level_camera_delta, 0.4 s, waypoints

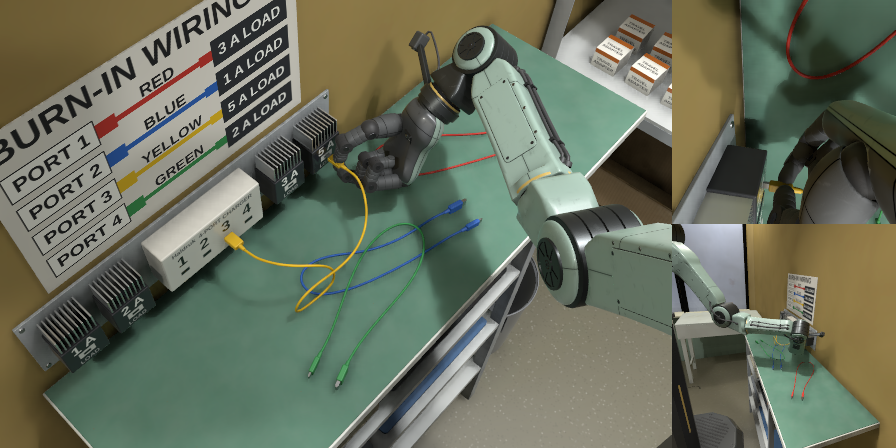R 1 845 681, -94 8 -33, 13 98 -13, 0, tips 22 44 129, 25 64 132, 8 54 75, -14 52 67. Base. Camera 928, 0 82 57, 100 0 0

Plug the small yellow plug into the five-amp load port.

R495500499500500500500t503516492i503484490m500500500r500500500 B500500500
